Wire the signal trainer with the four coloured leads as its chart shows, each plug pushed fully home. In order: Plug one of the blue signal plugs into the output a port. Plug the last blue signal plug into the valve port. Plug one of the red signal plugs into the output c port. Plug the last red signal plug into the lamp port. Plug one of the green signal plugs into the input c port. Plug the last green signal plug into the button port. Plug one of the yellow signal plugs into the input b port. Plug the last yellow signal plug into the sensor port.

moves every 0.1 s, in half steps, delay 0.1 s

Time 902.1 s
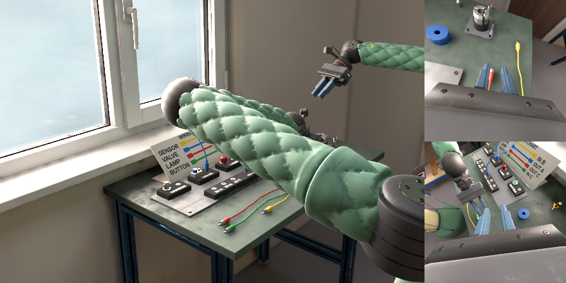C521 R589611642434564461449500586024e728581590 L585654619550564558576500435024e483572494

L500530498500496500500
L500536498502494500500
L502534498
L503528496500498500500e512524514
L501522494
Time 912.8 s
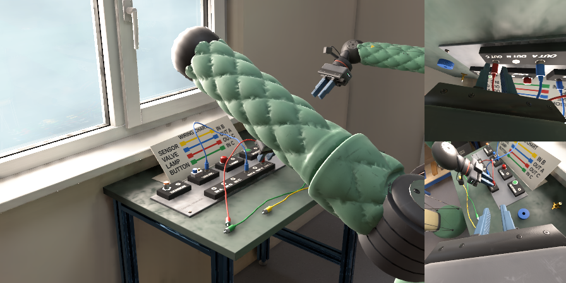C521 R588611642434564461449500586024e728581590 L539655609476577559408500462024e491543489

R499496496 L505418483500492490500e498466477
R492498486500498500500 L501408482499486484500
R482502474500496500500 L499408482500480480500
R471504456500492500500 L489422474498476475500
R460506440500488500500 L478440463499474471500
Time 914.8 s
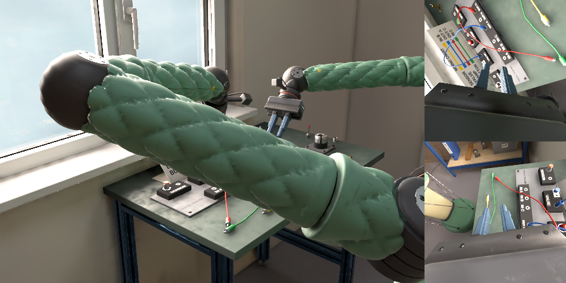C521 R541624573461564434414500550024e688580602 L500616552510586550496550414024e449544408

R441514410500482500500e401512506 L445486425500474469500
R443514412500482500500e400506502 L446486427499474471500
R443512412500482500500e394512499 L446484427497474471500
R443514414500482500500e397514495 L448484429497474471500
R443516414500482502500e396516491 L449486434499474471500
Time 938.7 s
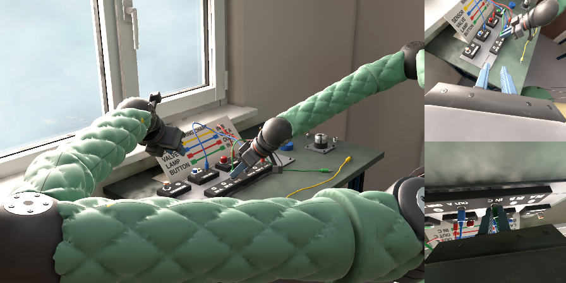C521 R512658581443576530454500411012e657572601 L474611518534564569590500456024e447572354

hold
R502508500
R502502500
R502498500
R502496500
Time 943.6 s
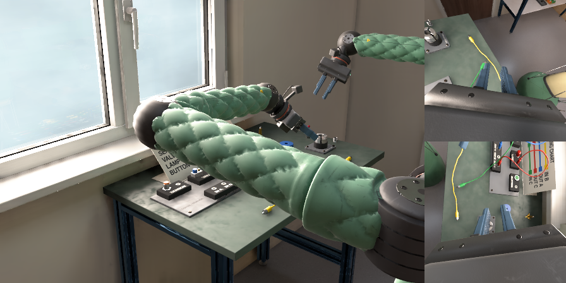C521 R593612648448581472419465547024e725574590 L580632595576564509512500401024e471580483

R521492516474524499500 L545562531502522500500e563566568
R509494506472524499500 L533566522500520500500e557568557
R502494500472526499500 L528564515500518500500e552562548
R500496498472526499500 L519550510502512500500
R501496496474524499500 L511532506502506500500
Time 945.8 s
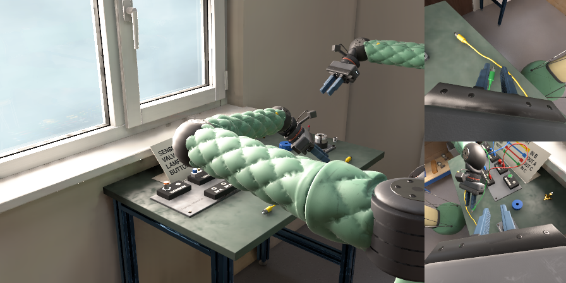C521 R598611653434564461449500586024e729578589 L593657604576564491488500401024e487599501

L498536498
L500528498
L500518498
L500510498
hold
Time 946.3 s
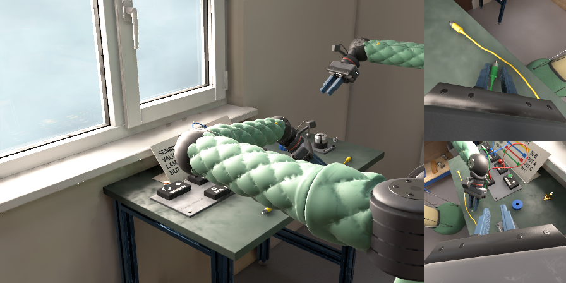C521 R598611653434564461449500586024e729578589 L592665605576564491488500401024e488604501

hold
L498496498500500500476
hold
hold
hold
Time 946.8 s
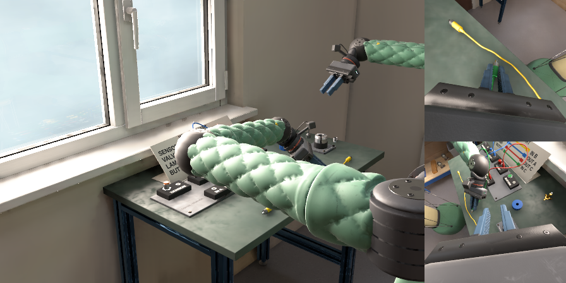C521 R598611653434564461449500586024e729578589 L592665605576564491488500401012e489605501

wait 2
L498490498e514500513
L498480500502502502500
L493468503502502509500
L486456508506504513500
L477446514509506520500
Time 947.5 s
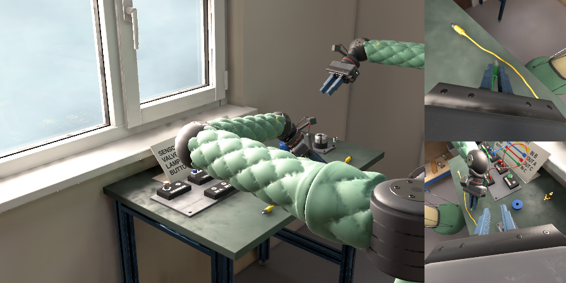C521 R598611653434564461449500586024e729578589 L591661605573567491486501401012e489600502

L470440519511508528500
L465438524514508533500
L463438526514510535500
L461438525514510535500e545418520
L463440524514510535500
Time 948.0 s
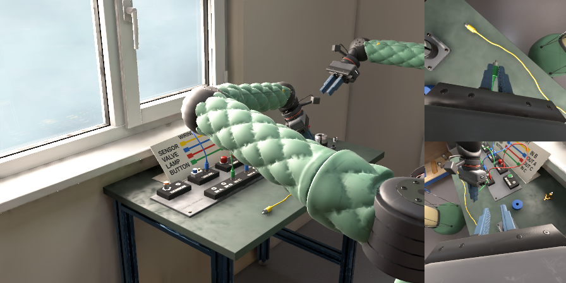C521 R599611653434564461449500586024e729578589 L583646612552585494477507403012e494579504

L463440526516510535500
L460446527516510535500
L458452531514510533500
L451462534514508535500
L446476537516508535500
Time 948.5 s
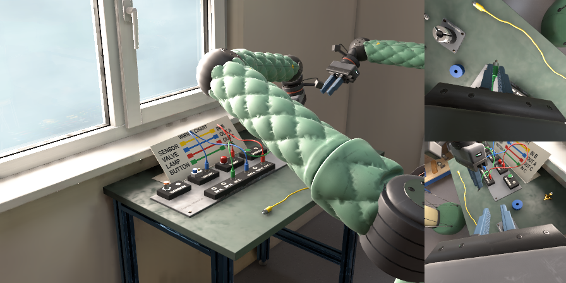C521 R598611653434564461449500586024e729578589 L571632620522597503465511407012e503558505

L444484539516510535500e549476521
L442490540516510535500e547484521
L444492541516510535500e548492525
L439492544516510535500e547496523
L439492542516510535500
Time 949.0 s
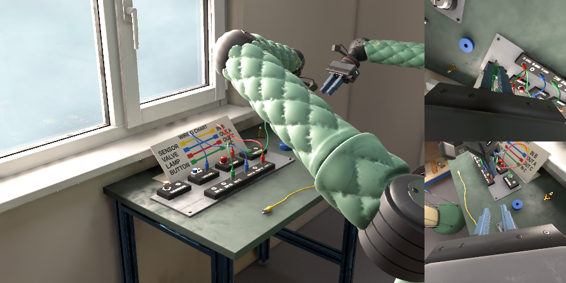C521 R598611653434564461449500586024e729578589 L556629632491598516454510412012e512548507

L439494542516510535500
L442498540516510535500
L449510535516510535500
L455522532516510535500e531532528
L467540522513508531500e511562530
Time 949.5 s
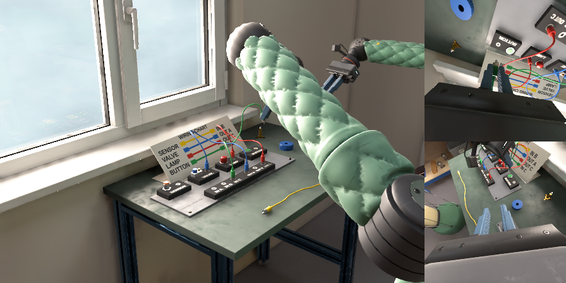C521 R598611653434564461449500586024e729578589 L541630643462587531443505418012e521544510

L475556516511506526500e499580530
L484562507509504518500e501572527
L493560503506504511500e509562526
L498544498e502560521
L501534496e493568517
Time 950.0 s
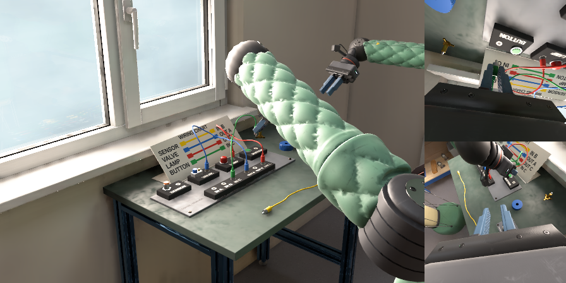C521 R598611653434564461449500586024e729577589 L536645647449577539439500421012e520555514

L498516498e496554513
L498508498
hold
hold
hold
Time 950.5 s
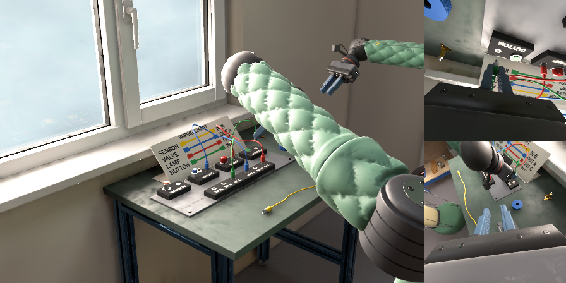C521 R598611653434564461449500586024e729578589 L536649647449577539439500421012e518561515

hold
L499508496
L499518496
L498522498
L500518498
L501514496
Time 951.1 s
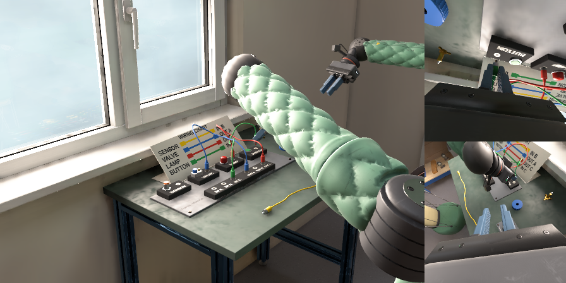C521 R598611653434564461449500586024e729578589 L536653647449577539439500421012e518564515

L499510496
L498508498
L498508498
L498512498
L498514498
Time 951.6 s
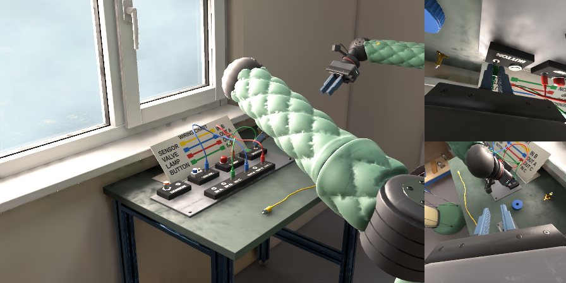C521 R599611653434564461449500586024e729578589 L536656647449577539439500421012e518566516

L498518498
L498520498
L498516498
hold
hold
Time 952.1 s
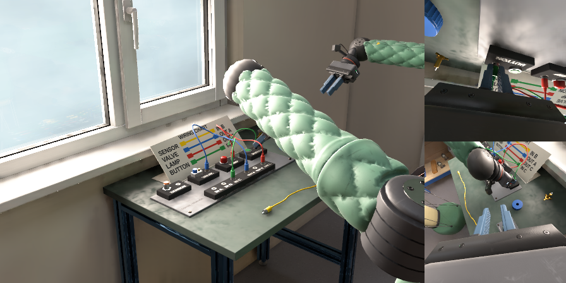C521 R599611653434564461449500586024e729578589 L536658647449576540439500421012e518567516

L498506498
L498500498
L498496498
L499494496
hold
hold
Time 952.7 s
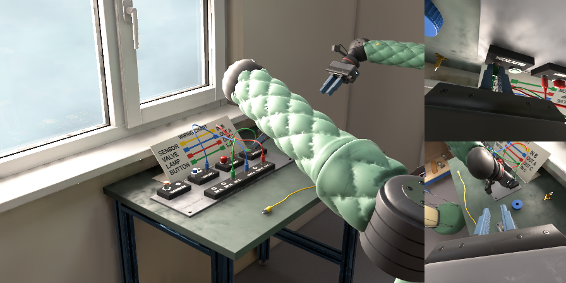C521 R598611653434564461449500586024e729578589 L536658647449577539439500421012e518566516

L499494496500500500514
L498496498500500500512
hold
L501498496
hold
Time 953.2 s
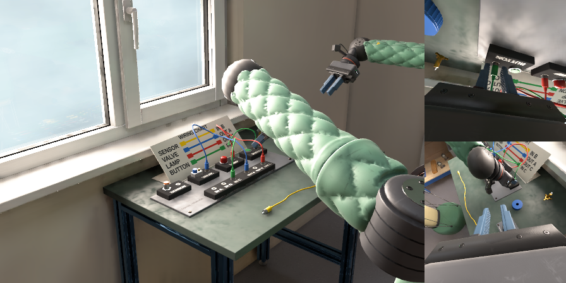C521 R598611653434564461449500586024e729578589 L536658647449577539439500421024e518566516

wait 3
L503490496
L505482493
L510468490
L513452486
L515430486501496496500
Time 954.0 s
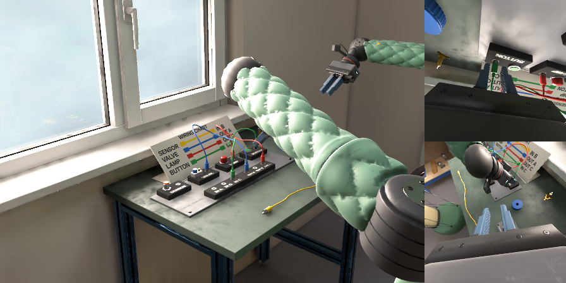C521 R598611653434564461449500586024e729578589 L537655646449577539439500421024e517564515

R499496496 L513416486502492490500
R492498486 L509406485505488485500
R485500473 L503410482506482479500
R476504453500498500500 L493418470505478474500
R467508437500494500500e489502506 L484438456505478470500
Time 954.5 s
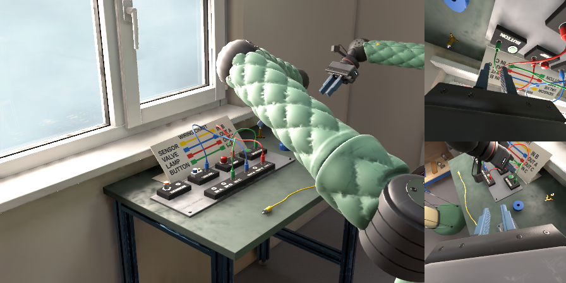C521 R597611651434564461449500586024e730578589 L540633643454581537447509416024e514553510

R458512421500494500500e487496506 L471456438508476469500
R451512412500494500500 L463472424507476471500e428494450
R450514405500492500500 L459482413505476470500e421498441
R450514405500492500500 L457484411506476469500
R448516405500492500500 L454488408506476469500
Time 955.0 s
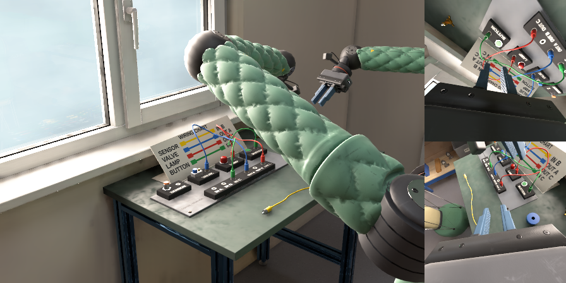C521 R585615630436564457444500583024e730576589 L533622626470589535471526408024e495546495

R448512407500494500500 L455488410506476469500
R450514407500494500500 L456488409506476469500
R452514408500492500500e465498516 L458488409507476471500e426518417
R452514408500492500500e460494517 L457488411507476471500e430518414
R449514403500492500500e456496518 L456486407506476469500e429526408
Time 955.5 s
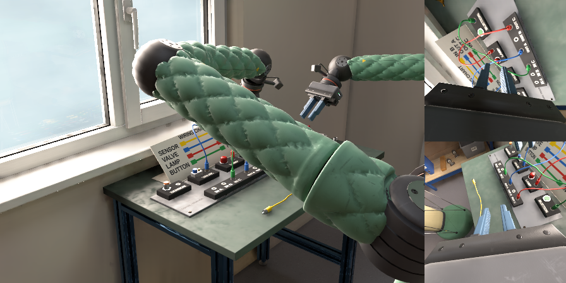C521 R572620605440565453439500579024e725577591 L521620602488592536501536407024e471547470

R448516405500494500500e452498520 L454488406506478469500e432532404
R450516407500494500500e448496519 L455488410506478469500
R451514410500492500500e443498520 L457488413505476470500
R450514407500492500500e437500521 L458488409506476469500
R450514405500494500500e438496519 L456486409508476469500
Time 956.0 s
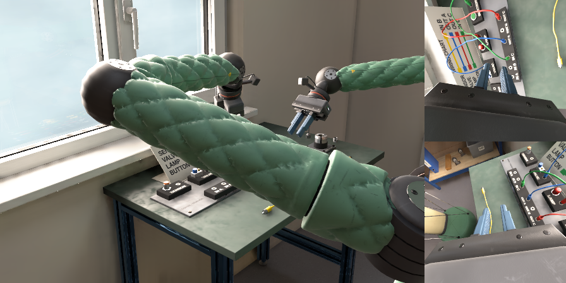C521 R558625580443565449433500575024e714574595 L509617578505591541532538413024e453553441

R450514405500494500500e432492518 L456486409505476470500
R450514407500492502500e423496518 L457486411505478470500
R450518409500492502500e419498518 L458488409506476469500
R454528416500494500500e422502516 L456488409508476469500
R462538428500494500500e426508513 L459486413507478471500
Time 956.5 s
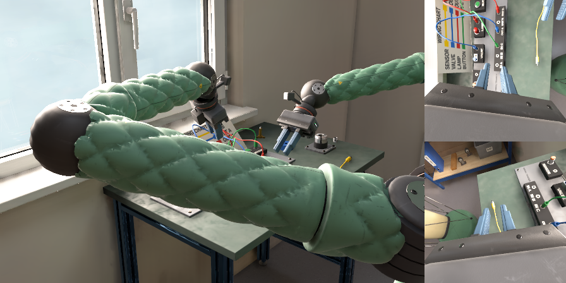C521 R544630555446564445428500570024e697571599 L498613554520584550560530426024e443562407

R468552439498494500500 L463486422505478470500
R474564451500492500500 L470490433506476469500
R482566464500494500500 L478492451508476469500
R489562474500496502500 L487494469507478471500
R493550480500496502500 L497496485505480472500
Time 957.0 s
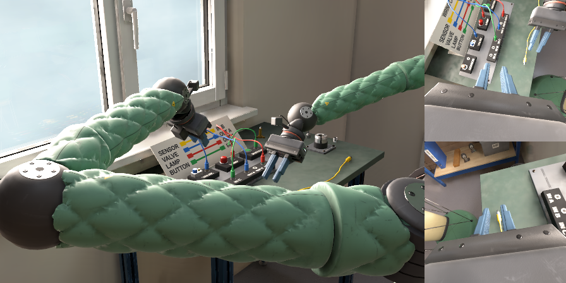C521 R535645540450565442424500565024e681575602 L488611535530573561581514443024e441574379

R496536487e475524506 L503496496504482478500
R499520494 L502496498503486484500
R502506498 L502496498504492491500
hold
L504498501500498498500
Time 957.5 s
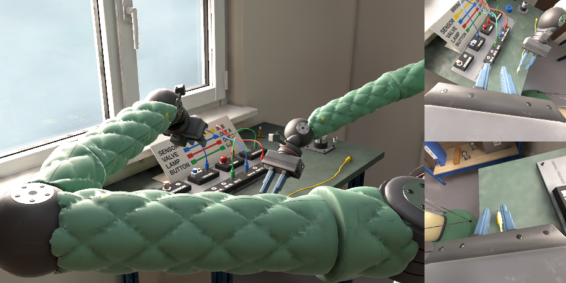C521 R534654537451564441423500564024e677579602 L487611533533565569590501456024e441578371

R502498500
hold
hold
L502496498
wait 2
R504498501 L504496501
R506498503 L506496503
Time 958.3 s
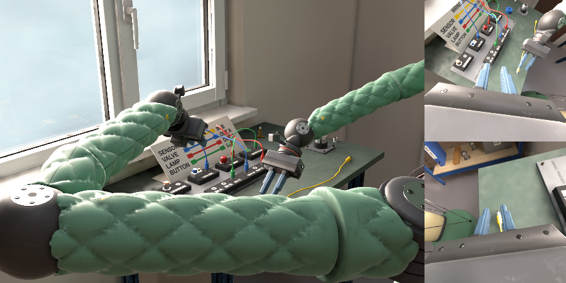C521 R534654537451564441423500564024e677579602 L487611533533564569590500457024e441578371

L506498501
hold
hold
hold
R502506498
R502516500 L504496501
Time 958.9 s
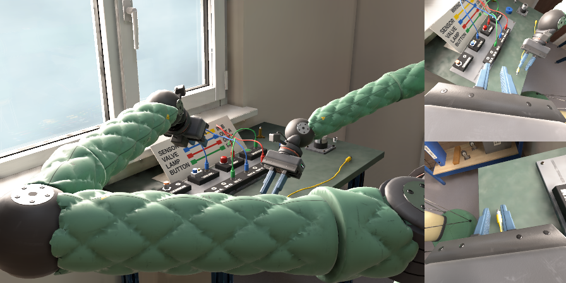C521 R534654538451564441423500564024e677580602 L488611533533564569590500457024e441578372

R502530500
R502536500
R502536500
R502530500
R502518498
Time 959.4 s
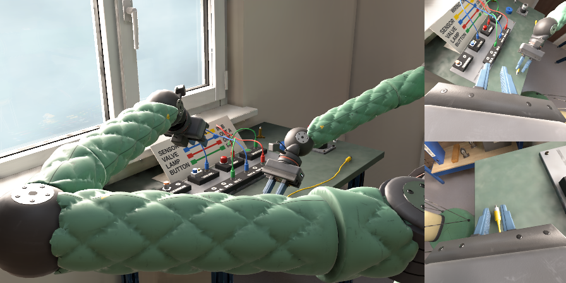C521 R534662538451564441423500564024e676585603 L488611533533564569590500457024e441578372

R502510498
R502504498
Re490504500
hold
hold
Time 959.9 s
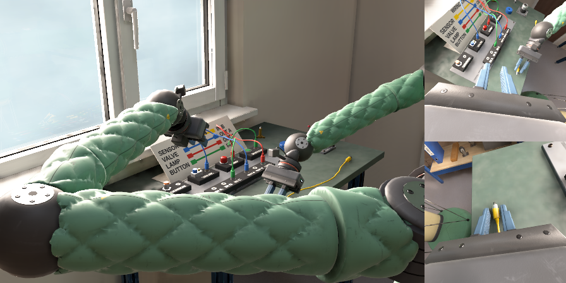C521 R534666538451564441423500564024e675586603 L488611533533564569590500457024e441578372

hold
R502496500500500500476
hold
hold
R502498498
hold
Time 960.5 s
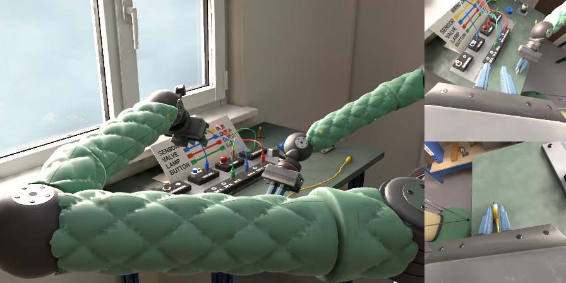C521 R534665538451564441423500564013e675586603 L488611533533564569590500457024e441578372

hold
hold
hold
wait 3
R502490500
R502482500502498500500
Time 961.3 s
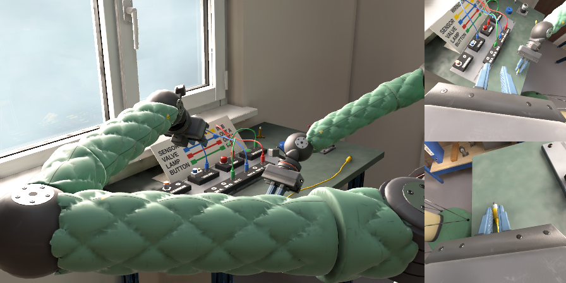C521 R534666538451564441423500564013e675586603 L488611533533564569590500457024e441578372

R500472502508494501500
R497466506512490502500
R494458509518484503500
R492458511523480506500
R489458514529478507500
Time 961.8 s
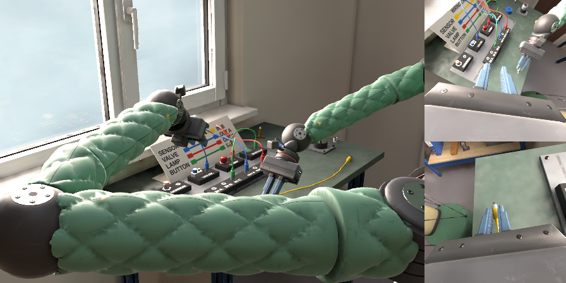C521 R533659539454568443419494558013e674580603 L488611533533564569590500457024e441578372

R489458516531476508500e472458495
R489458514529474507500e469458492
R489460514529476507500
R489460516531476508500
R489458514529476507500
